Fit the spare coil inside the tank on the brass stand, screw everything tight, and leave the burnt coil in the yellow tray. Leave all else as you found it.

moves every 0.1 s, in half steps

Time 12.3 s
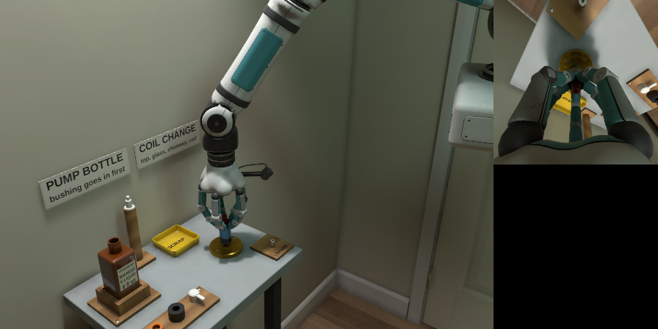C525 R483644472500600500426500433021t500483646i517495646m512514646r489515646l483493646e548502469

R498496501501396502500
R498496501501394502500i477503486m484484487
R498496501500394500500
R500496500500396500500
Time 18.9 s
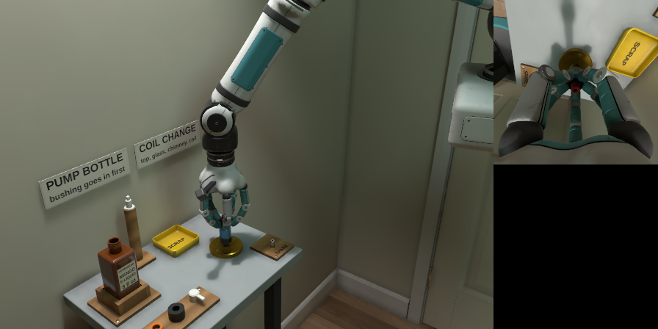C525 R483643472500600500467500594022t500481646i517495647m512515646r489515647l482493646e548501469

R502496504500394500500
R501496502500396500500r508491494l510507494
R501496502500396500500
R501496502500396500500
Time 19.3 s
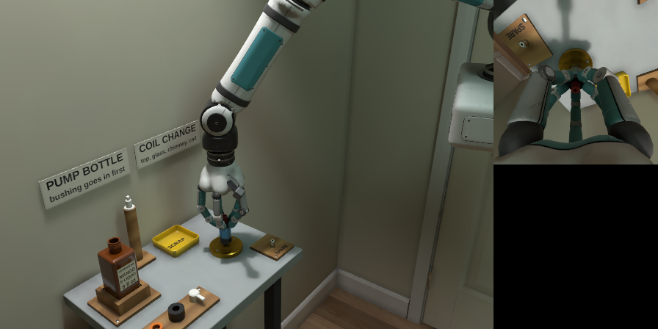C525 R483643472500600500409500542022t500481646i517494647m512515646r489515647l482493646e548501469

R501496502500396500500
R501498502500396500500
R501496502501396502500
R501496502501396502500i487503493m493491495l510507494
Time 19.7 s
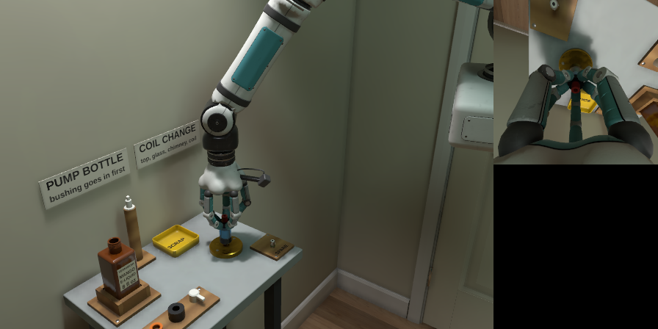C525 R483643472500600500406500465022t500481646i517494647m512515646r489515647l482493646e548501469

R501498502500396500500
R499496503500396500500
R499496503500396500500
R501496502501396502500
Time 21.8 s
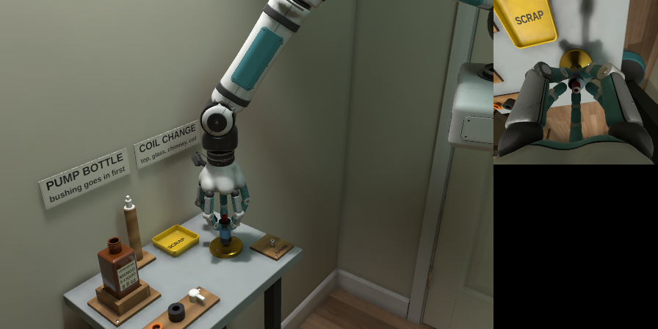C525 R483643472500600500596501473035t500475647i524492647m515520646r485521647l477492646e548501469

Rl499500500
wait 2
R503498501500532500500
R503498501500574500500
R503498501498598501500
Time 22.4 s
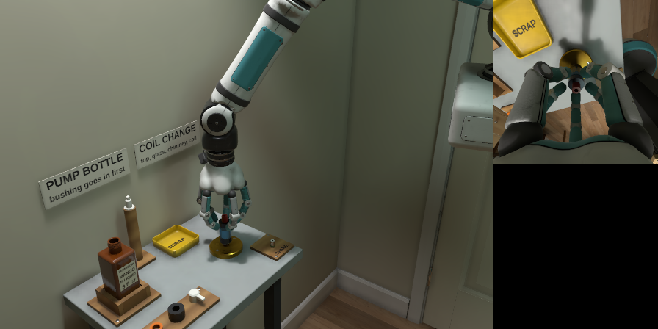C525 R483643472500600501586500448035t500475647i524492647m515520646r485521647l476492646e548501469

R503498501498604501500
R503498501500604500500
R503498501500604500500
R503498501500604500500
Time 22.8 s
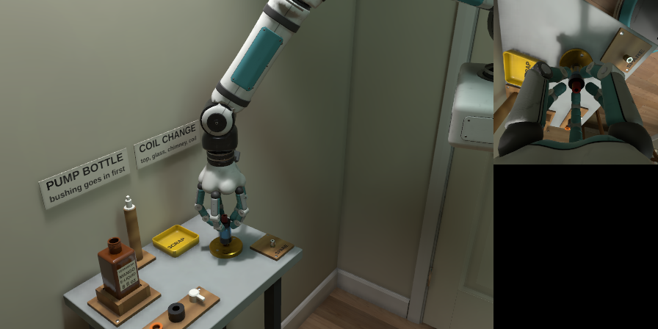C525 R483643472500600500524500403035t500475647i524492647m515520646r485521647l476492646e548501469

R503498501500604500500
R503498501500604500500
R503498501498604501500
R503498501498604501500
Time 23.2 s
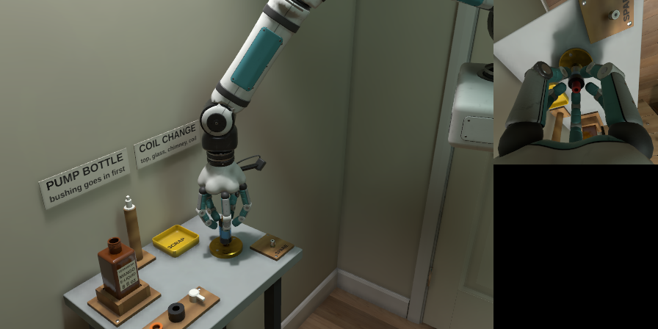C525 R483643472500600500447500415035t500475647i524492647m515520646r485521647l476492646e548501469

R503498501500604500500
R503498501500604500500
R503498501500604500500
R503496501500604500500
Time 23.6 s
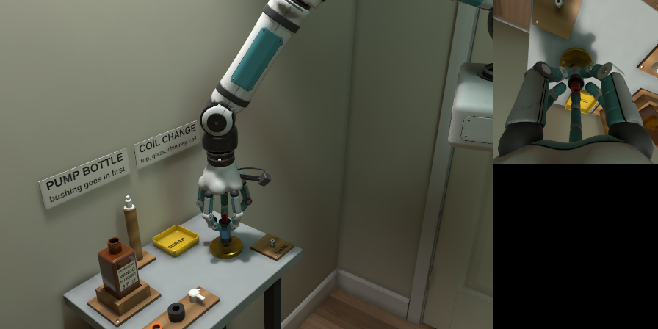C525 R483643472500600500402500478035t500475647i524492647m515520646r485521647l476492646e548502469

R503496501500604500500
R503498501498604501500
R503498501499604503500
R503498501500604500500
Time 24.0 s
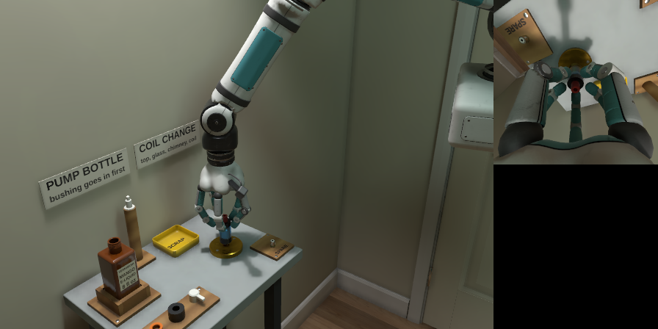C525 R483643472499600500416500554035t500475647i524492647m515520646r485521647l476492646e548501469

R502498499500604500500
R502498499500604500500
R503498501500604500500
R503498501500604500500
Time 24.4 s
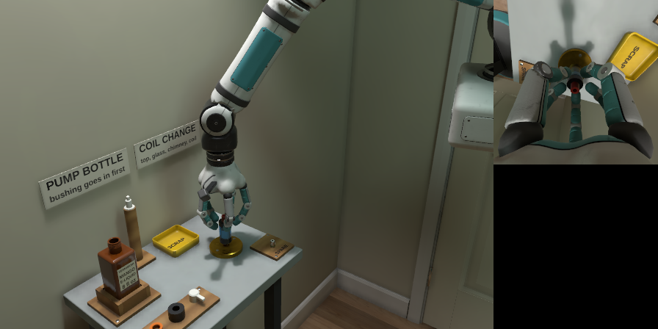C525 R483643472500600500480500598035t500475647i524492647m515520646r485521647l476492646e548502469

R503498501499604503500
R503496501499604503500
R503496501500604500500
R503498501500604500500
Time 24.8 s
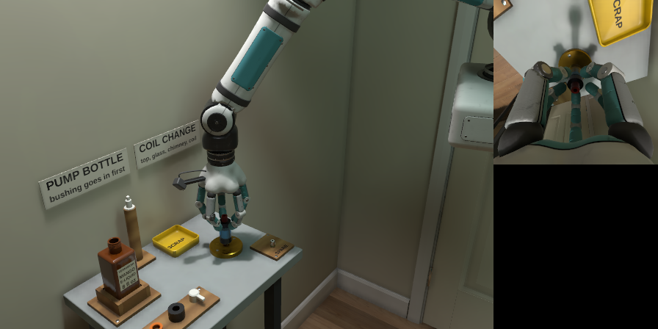C525 R483643472500600500556500583035t500475647i524492647m515520646r485521647l476492646e548501469

R503498501500604500500t500503500i497501500m498498500r501497500l502500500
R503498501500604500500t500505500i495502500m497497500r503496500l504501500
R503498501500588500500t500505500i495502500r503496500
R503498501500548500500t500505500i495502500m497497500r503496500l504501500
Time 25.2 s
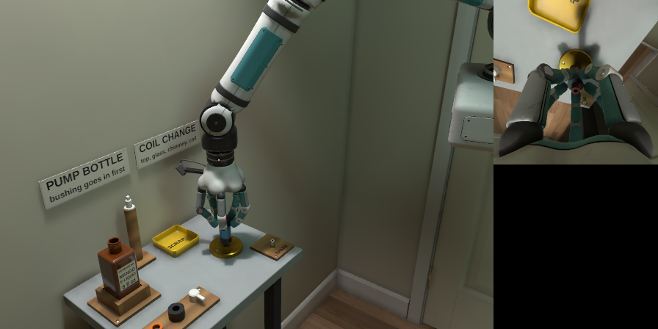C525 R483643472500600500597500523028t500479647i521493647m513518646r487518647l479493646e548502469

Rt500505500i495502500m497496500r500499500l504501500
Rt500503500i494502500l504501501
R503498501501484502500t500501499i498501499m500499500r501497499l501500500
R503498501500442500500t500504497i494502496m497495497r505492496l505502497
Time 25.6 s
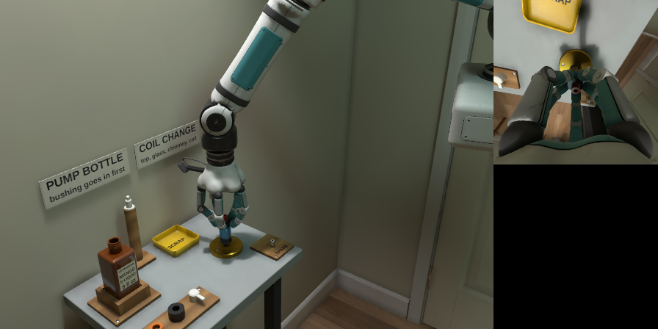C525 R483643472500600501598500522025t500481647i518495648m511517647r487518647l481494648e548501469

R504498500500408500500t500508496i490503494m495491495r508489494l510504494
R503498501500398500500t500510495i487503493m493490493r509488493l512505493
R503498501500396500500m494490494
R503496501500396500500
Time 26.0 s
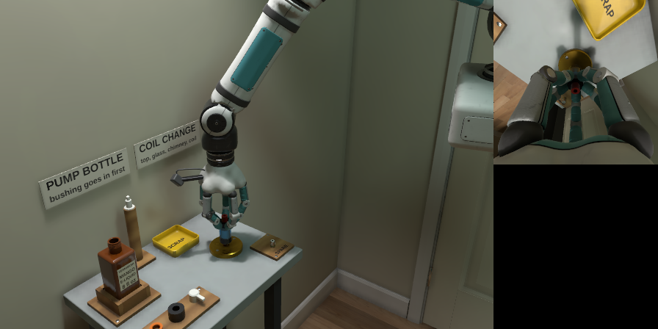C525 R483643472500600500558500582022t500482646i517494647m510515646r489517647l482494646e548501469

R503496501500396500500m495491495
R503496501500396500500r507489494
R503496501500396500500
R503496503500396500500
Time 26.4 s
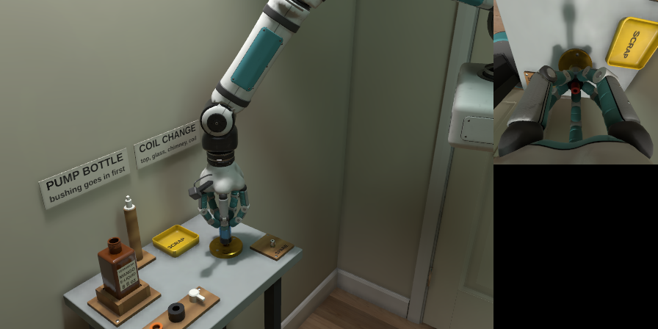C525 R483643472500600500482500598022t500482647i517494647m511515646r489517647l482494646e548501469

R503496503500396500500
R502496504500396500500
R502496504500394500500
R502496504500394500500
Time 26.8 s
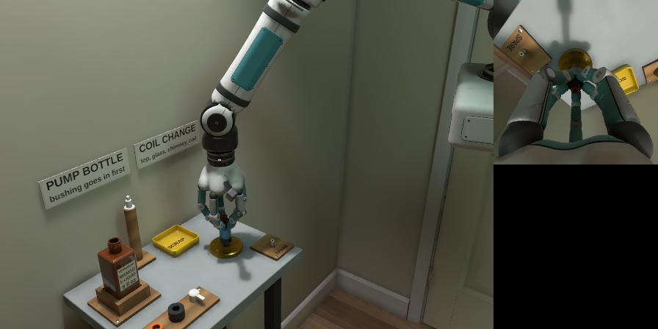C525 R483643472500600500417500556022t500482647i517494647m511515646r489517647l482494646e548501469

R502496504500396500500
R501496502501396502500
R501496502501396502500
R499496503500396500500
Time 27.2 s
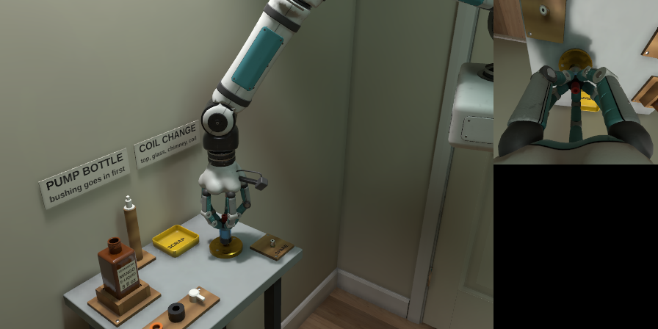C525 R483643472500600500402500480022t500482647i517494647m511515646r489517647l482494646e548501469

R499496503500396500500
R499496503501396502500
R499496503501396502500
R499496503501396502500r505488494
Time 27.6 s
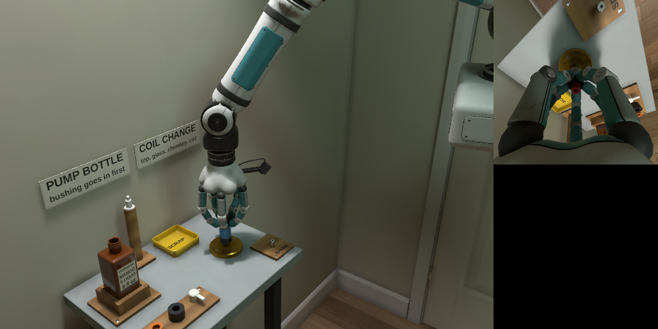C525 R483643472500600500445500416022t500482647i517494647m511515646r489517647l482494646e548501469

R499496503501396502500
R498496501501396502500
R498496501500396500500
R498496501500396500500
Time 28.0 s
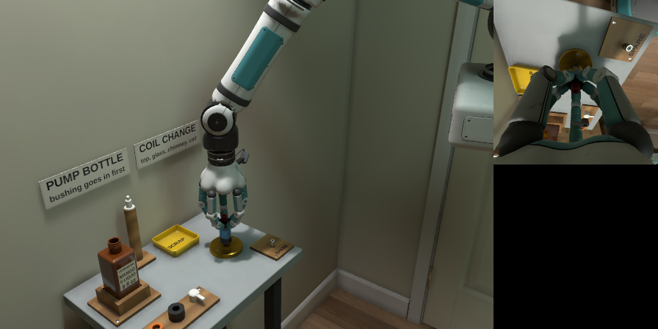C525 R483643472500600500521500402022t500482647i517494647m511515646r489517647l482494646e548501469

R500496500501396502500
R500496500501394502500t500507497i491503495m496493496r505491496l508503496
R500496500501394502500t500502499i497501499m499498499r502497499l503501499
R500496500500400500500t500499500i501500500m501500500r500500499l499500500
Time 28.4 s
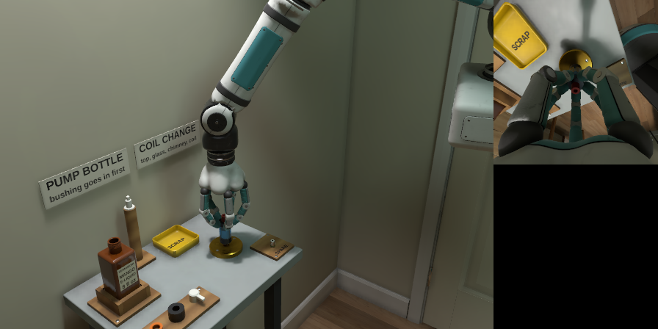C525 R483643473500600500585500447023t500481647i517494647m511516646r488517647l482494646e548501469

R500498500500436500500r500500499
Rt500499500m500500499r499500500
Ri500499500m500500499r499500500l499500500
R503498501500500500500t500497500i502498500m502502500r498502500l497499500
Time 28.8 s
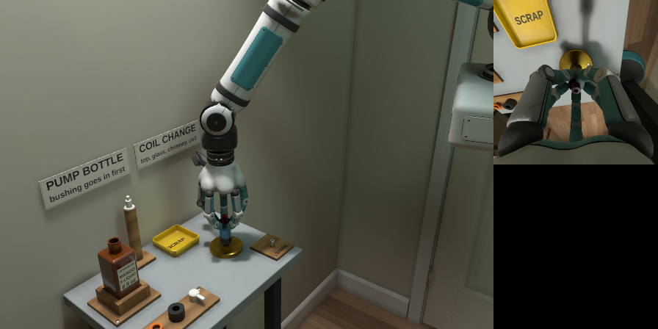C525 R483643472500600500596500473027t500480647i519494647m512518646r488519647l481493646e548501469

R503498501500502500500t500495500i506497499m503504500r497504499l495498500
R503498501500536500500i506498499m504504500r497503499l496499500
R504498500500578500500i504499500m502502500r498501500
R504496500501598502500
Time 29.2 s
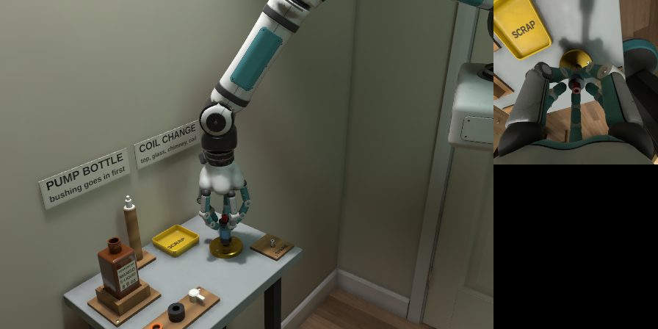C525 R483643472500600500585500447036t500475647i524492646m515521646r485521646l476492646e548501469

R503496501501602502500r500499500
R503498501498604501500
R503498501498604501500
R503498501500604500500
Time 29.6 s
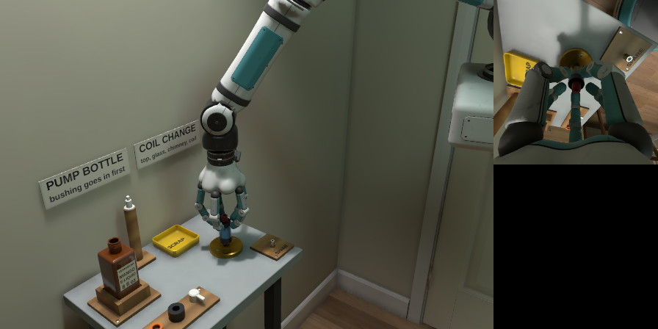C525 R483643472500600500522500402036t500475647i525492647m515521646r485521647l476492646e548501469

R503496501500604500500
R503498501500604500500
R503498501500604500500
R503498501498604501500
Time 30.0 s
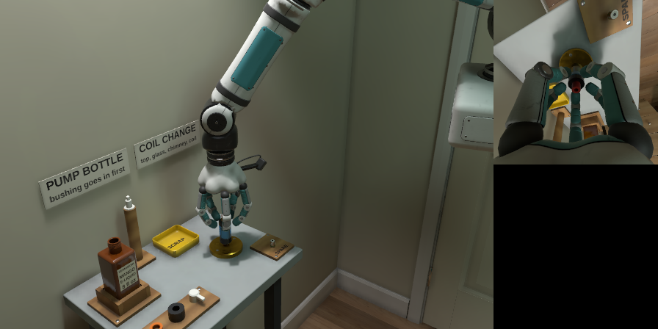C525 R483643472500600500446500416036t500475647i525492647m515521646r485521646l476492646e548501469

R503496501498604501500
R503496501500604500500
R503498501500604500500
R502498499500604500500
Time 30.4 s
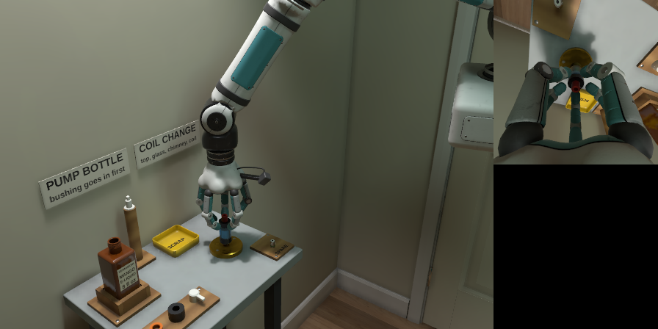C525 R483643472500600500402500480036t500475647i525492647m515521646r485521646l476492646e548501469

R503498501500604500500
R503498501500604500500t500503500i498501500m499499500r501499500l501500500
R503498501499604503500t500506500i495502500m497497500r503496500l504501500
R503496501499600503500i495502500
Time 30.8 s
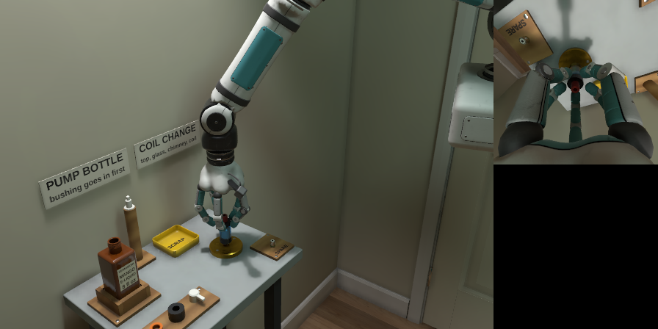C525 R483643472500600500417499555032t500478647i523492647m515520646r485520647l477492646e548501469

R503496501500566500500t500506499i495502499m497496500r503496500l504502500
R501498502500524500500t500501499i494502499m498496500r503496500l505502500
Ri495502500m498496500r503496500
R501496502500494500500i500500499m499498500r502498500l501500500
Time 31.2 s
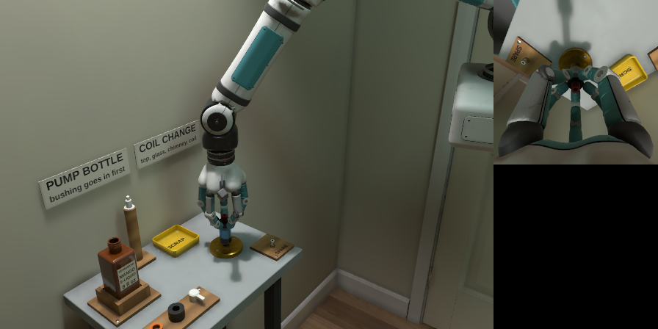C525 R483643472500600500437500577025t500479647i519494647m512517647r488516647l481494647e548501469

R503498501500460500500t500506498i496502497m498497498r503497497l504502497
R503498501500420500500t500509497i491503495m495493496r505493495l509504495
R503496501500400500500t500511495i487504493m493491494r507491493l512505493
R501496502500396500500m494490494
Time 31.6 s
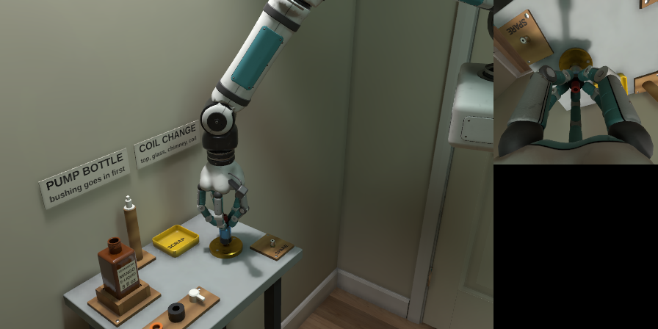C525 R483643472500600500407500537022t500481647i518495646m511516646r489515646l482493646e548501469

R501496502500396500500
R501496502500396500500i488502494
R501496502500396500500
R501496502501396502500
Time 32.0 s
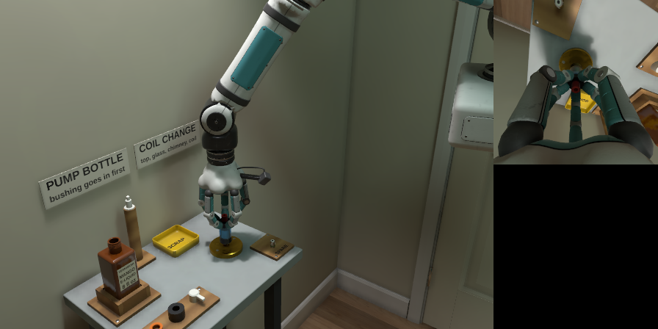C525 R483643472500600500408500460022t500481647i518495646m511516646r489515646l482494646e548501469

R503494501501394502500
R503494501500394500500
R501496502500396500500
R501494502500396500500
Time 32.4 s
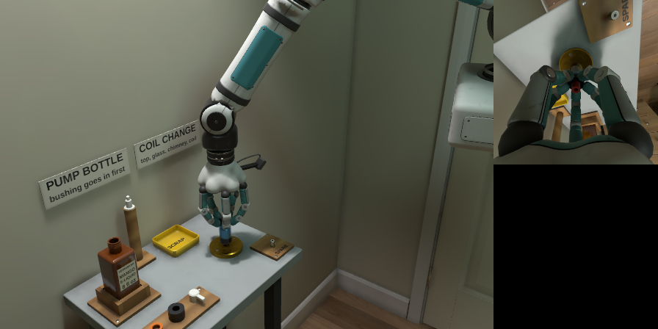C525 R483643472500600500465500406022t500481647i518494646m512516646r490515646l482494646e548501469

R503496501501396502500
R503498501501396502500
R503498501502396499500
R503496501502396499500
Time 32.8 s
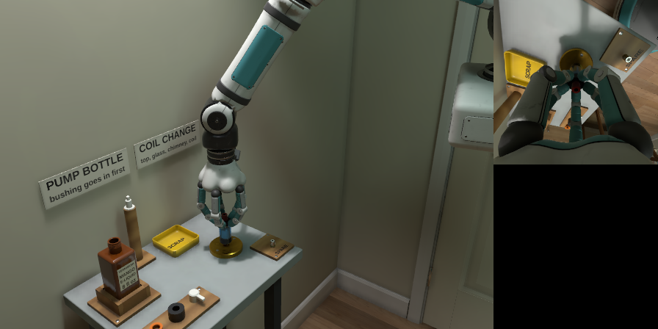C525 R483642472500600500542500409022t500481646i518495646m512516646r490515646l482494646e548501469

R503496501500396500500
R503496501500396500500m493490494r505490495l510504495
R503496501500404500500
R503496501500440500500
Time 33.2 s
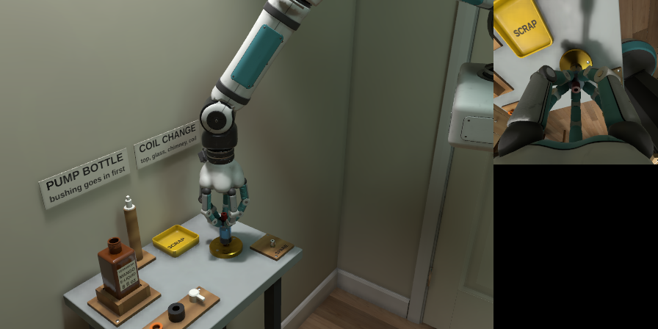C525 R483642472500600500593500464022t500481646i518495646m511516646r489515646l482494646e548500469

hold
hold
R503498501500500500500
R504496498
R501484493
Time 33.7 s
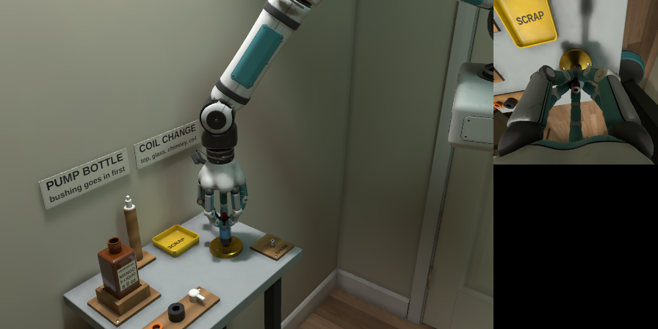C525 R483642472500600500596500473022t500481646i518495646m511516646r489515646l482494646e548500469

R499472483498502501500
R494478457498516501500
R489492429500532500500
R487518419500538500500i487501494m494489493
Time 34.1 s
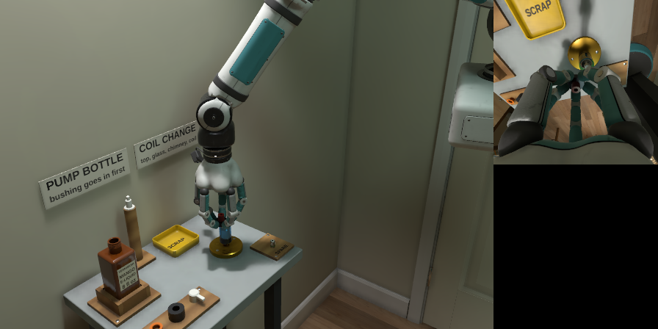C525 R481638463500600500592500462022t500481646i518495646m511516646r489515646l482494646e549499464

R490544426500538500500
R494566450500538500500
R498574475501538502500
R501564491499538503500
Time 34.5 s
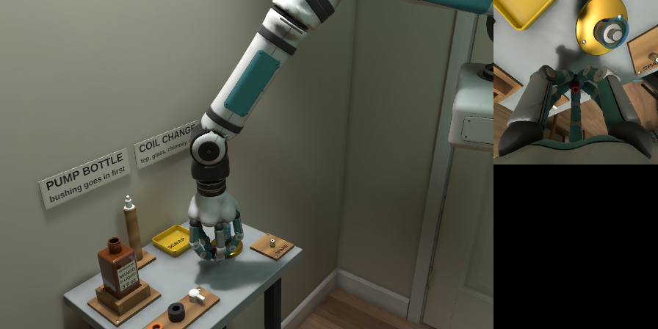C525 R479652451500600501577500436022t500481647i518494646m511516646r489515646l482494646e545511457

R501546497498536501500
R502526499498522501500
R503514501
R503506501
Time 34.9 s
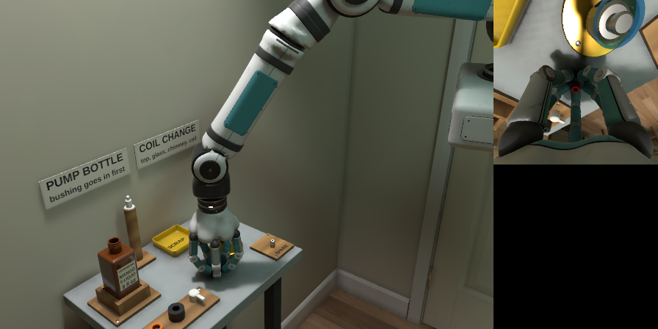C525 R479659451500600500565500424022t500481647i518494646m511516646r489515646l482494646e543517457

hold
hold
Rt500507497i491502495m495492496r504493496l508504496
Rt500502499i497501499m498497499r501497499l503501499
Rt500499500i501500500m500501500r500501500l499500500
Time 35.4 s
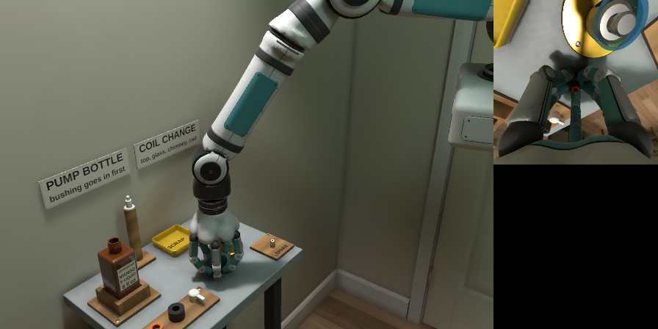C525 R479660451500600500565500424023t500481647i518494647m512516646r489515646l481494647e543517457

hold
Rt500499500m501500500r500501500
Rt500499500i501499500m501500500r499500500l499500500
Rt500497500i503498500m502502500r498502500l497499500
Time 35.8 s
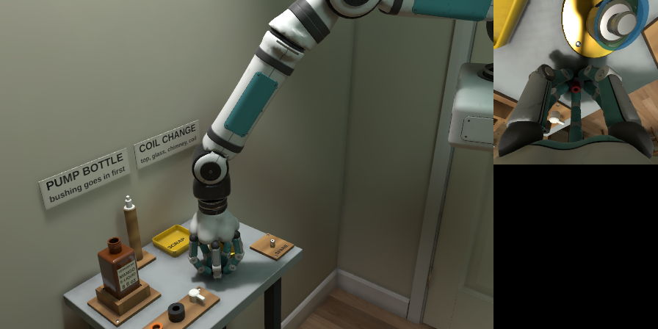C525 R479660451500600500565500424026t500479647i520494647m513518647r488517647l480493647e543517457

Rt500492500i507497500m504506500r496505500l493498500
R503496501t500489500i509497500m505507500r495507500l492498500
R503486501t500493500i506498500l494498500
R503474501500502500500m502502500
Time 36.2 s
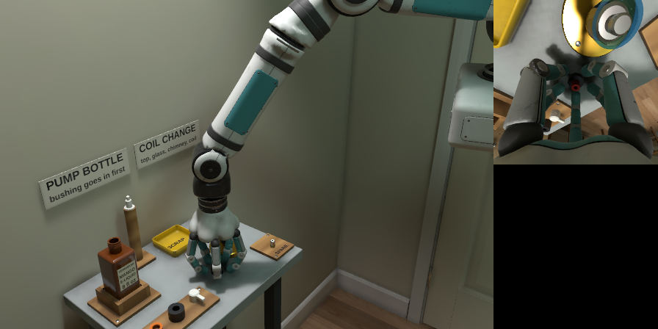C525 R479658451500600500565500424043t500469647i528491647m517524646r483523647l473491646e544516457

R502464499500514500500i501500500
R503454501500530500500t500502500m499499500
R504436509500538500500
R507422521500538500500t500501500i499500500
